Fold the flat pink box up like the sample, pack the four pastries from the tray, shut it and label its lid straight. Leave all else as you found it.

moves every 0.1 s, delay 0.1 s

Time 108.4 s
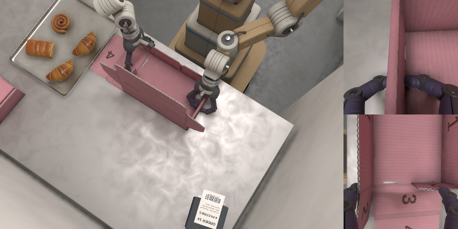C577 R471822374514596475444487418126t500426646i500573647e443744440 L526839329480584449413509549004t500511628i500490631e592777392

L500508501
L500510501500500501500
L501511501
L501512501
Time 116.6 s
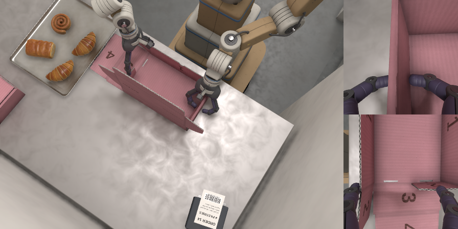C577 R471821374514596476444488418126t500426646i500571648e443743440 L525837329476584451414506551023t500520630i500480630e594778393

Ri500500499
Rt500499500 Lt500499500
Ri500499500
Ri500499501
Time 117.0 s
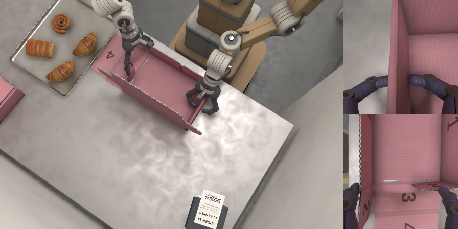C577 R471821374514596477444488418126t500425646i500573646e443743440 L525837329476584451414506551023t500520630i500480630e594778393

Ri500499501
R502499501
hold
hold
R501500500502500499500
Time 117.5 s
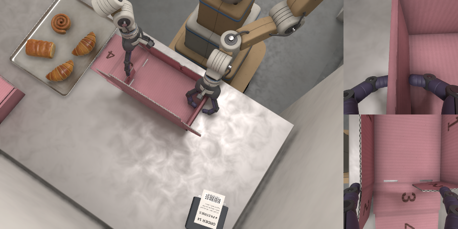C577 R471821374514596476444488418126t500425646i500575646e443743440 L525837329476584451414506551022t500519630i500480630e594778393

R501501500
R501501501502500499500
R501501501i500496502
hold
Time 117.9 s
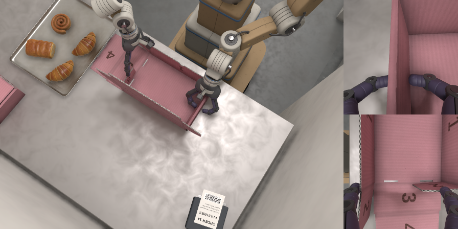C577 R471821374515596478444490418126t500425646i500576646e443743439 L525837329476584451414506551023t500520630i500480630e594778393

Ri500495502
Rt500502500
R501501502t500508502i500488504
R502502502502500499500t500518505i500472507
Rt500527505i500456506
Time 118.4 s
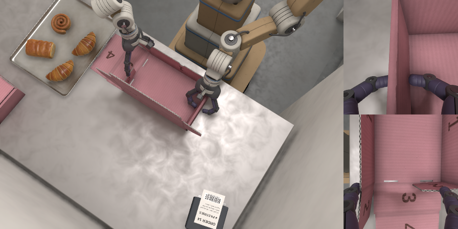C577 R471821375515596478444490418126t500429647i500573647e443743439 L525837329476584451414506551022t500519630i500480630e594778393

R501501501502500499500t500523504
Rt500518502i500468502
Rt500478494i500529494
Rt500470492 Li500501500
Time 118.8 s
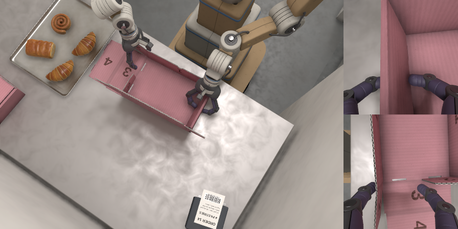C577 R471822375516597479444492418066t500452651i500534652e444743438 L525837329476584451414506551023t500519630i500480630e594778393

Rt500478494
Rt500495498 Li500502500
Rt500502501i500506498
Ri500504498
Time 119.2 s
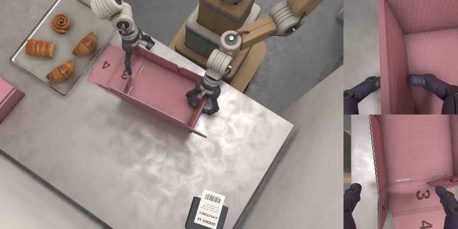C577 R471822375516597480444492418126t500426645i500570647e444743438 L525837329476584451414506551023t500520630i500480630e594778393

Ri500502499 Li500502500
Ri500500499
R501498501500501500500i500499500
Li500502500
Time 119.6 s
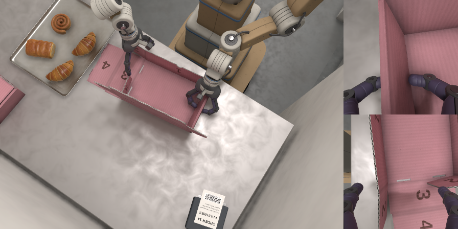C577 R471822375516597480443492418126t500428646i500572646e444743438 L525837329476584451414505551022t500520630i500481631e594778393

R501498501
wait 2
L501499500
Ri500501500
R501494500t500498500i500503500 L501498500501497502500t500496498i500506497
R500488500 L502498499503494505500t500493496i500511494
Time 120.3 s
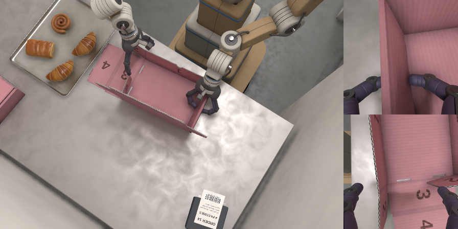C577 R471821375516597480443492418126t500428646i500572646e444742438 L525837329476584451414505550022t500520630i500481631e594778393

R500483499 L503499499503494505500t500491495i500514492
R500481499e496486494 L503500499i500511494
R500484499501498500500e497483491 L504501499499499500500t500494498i500508498
R499489498503496499500e500483489 L504502499499498498500t500495499
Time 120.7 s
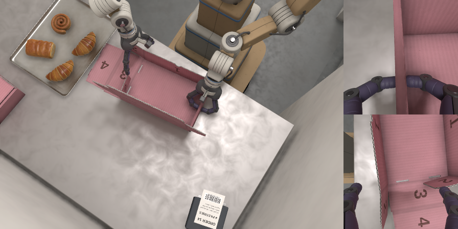C577 R471815374516597480443492418126t500426646i500574646e442737437 L526837328475584452411499545006t500513627i500490626e594778395

R499494498504495498500e504487487 L504504500499498498500t500494499i500506499
R499495498504495498500e505488487 L502505500t500493498i500508498
R504495497503497499500e507491487 L507505498500501499500
R513496495503499499500e510493486 L513505495500503499500
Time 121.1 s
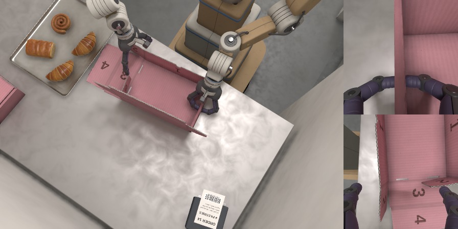C577 R470812373520597486449498414126t500426646i500574646e444732432 L526838328477584450410501543005t500512628i500490628e593778394

R519497493503501498500e512493484 L518505492500503500500
R520498492504503498500e515494483 L521505491500504500500t500493497
R519498492503504498500 L521505491500504499500
R519498492503504499500 L520505492500504499500
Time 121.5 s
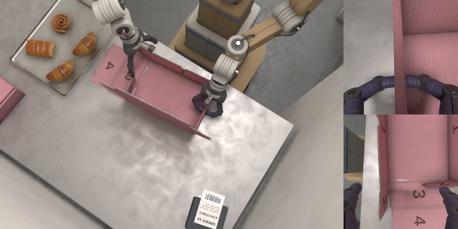C577 R477812370522597490447504416126t500426646i500574646e449730425 L532838325475584452412501548005t500512628i500491628e599779394

R519499492503504499500 L519505492499505500500
R518500492503505499500 L519505492499505500500
R513502494 L516505494500503500500
R505504495500501499500
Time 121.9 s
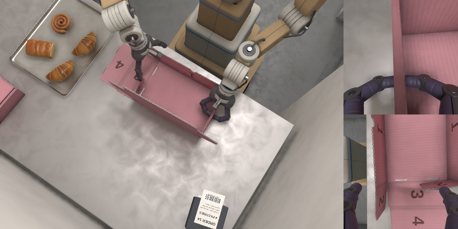C577 R484812367523597493441508419126t500426646i500574646e456731420 L538838321472584453415502553005t500512628i500490628e604780395

R500503497
hold
hold
R501499500
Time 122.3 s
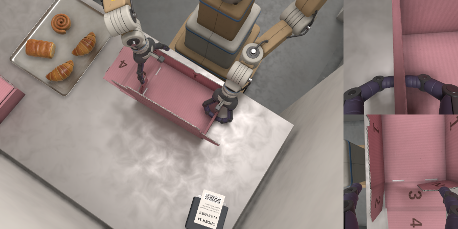C577 R484814365524597492441508419126t500426646i500574646e457731420 L539838321472584453416501553005t500512628i500490628e604780395

R498502498500498501500 L502504502500499501500t500497499i500504499
R495503495500497501500 L500504503501499502500t500501500i500500501
R496504496 L499504503t500503500i500498500
R499504499 L500503502500500501500i500498500
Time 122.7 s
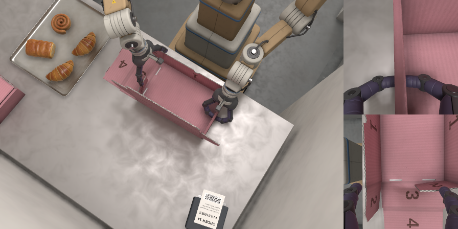C577 R483815363524597493443508418126t500426646i500574646e460730418 L539838321471584454415499553007t500513628i500489629e604780395

R499504501
R500503501
R501502501
hold
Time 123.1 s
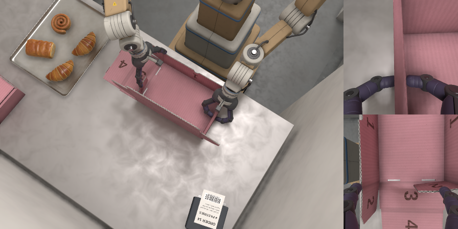C577 R483817363524597493443508418126t500426646i500574646e461731418 L539838321471584455415499552011t500515628i500488629e603780395

hold
R501499503i500500501
R502498505 L500503502499500500500
R502500504i500499501 Lt500499500
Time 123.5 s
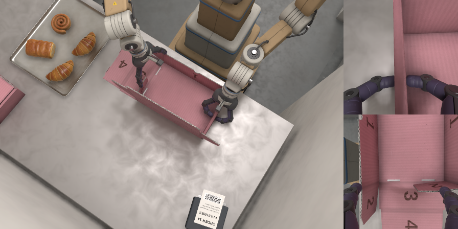C577 R483817364523597493443507418126t500426646i500576646e460731418 L539839321471584455415499552011t500515628i500488629e603780395

R502502503i500498501
R502503504i500497501
R502503505 Li500501499
R502504506i500495502
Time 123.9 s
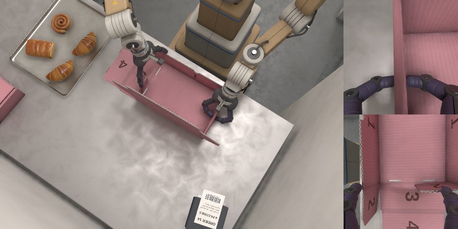C577 R483818364523597492443506418126t500426646i500578645e459732419 L539839321471584455415499553010t500515628i500488629e603780395

R503505507501499500500i500494502
R503507507500499500500i500493502
R503508507499500501500i500492503
R502508506497500502500
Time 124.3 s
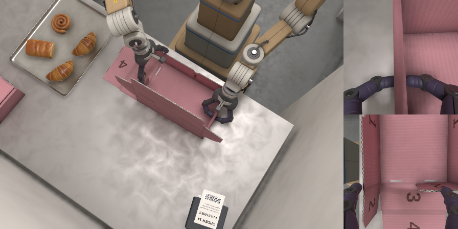C577 R484819366521597489444502417126t500426646i500576646e456735422 L539839321471584455415499553010t500515628i500488628e603780395

R501508505495500503500i500493503
R501508504495500503500
R501507504496500502500i500492503
Ri500491503 Li500501500
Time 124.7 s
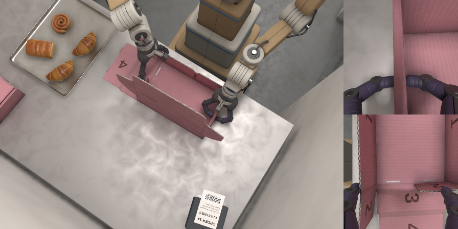C577 R484822366515597480444491418126t500425646i500577645e452738427 L539839321471584455415498553010t500515628i500488628e603780395

Ri500490504
hold
Ri500489504
L501502502
R500502502i500488504 L501501502
R500502501 L501499502498499499500
R499502500i500488504 L501499502498498498500
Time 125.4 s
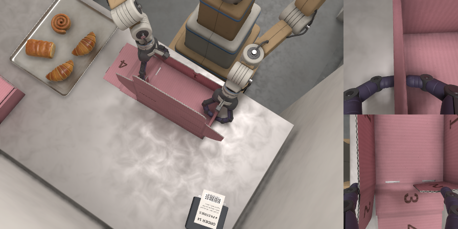C577 R484822366515597478444490418126t500425646i500576646e452738427 L539838321471584455415499552010t500515628i500488629e603780395

R499502500502500499500i500488504 L501498502497498498500
Ri500489504
hold
R500503502i500490504 Lt500499499
